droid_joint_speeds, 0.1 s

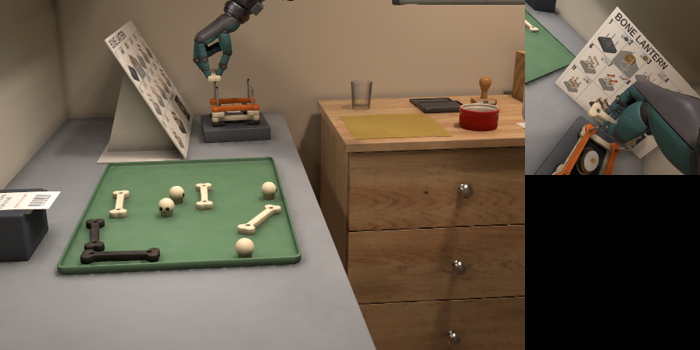R joints 20 88 273 32 -67 -60, 842 -182 162, 0 1 -100, 84 55 1, 9, tips 15 36 122, 23 60 122, 7 59 123, -8 28 65, -17 31 57. Torso joints 709. Base. Camera 110 1231 431, 38 -87 -31, -92 -39 -2

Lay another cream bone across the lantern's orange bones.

[0.10, -0.01, 0.050, 0.03, -0.04, -0.10, 1.00, 0.000, 0.000, 0.000, 0.000, 0.000, 0.000, 0.000, 0.000, 0.000, 0.000, 0.000, 0.000, 0.000, 0.000, 0.000, 0.000, 0.000, 0.000, 0.00]
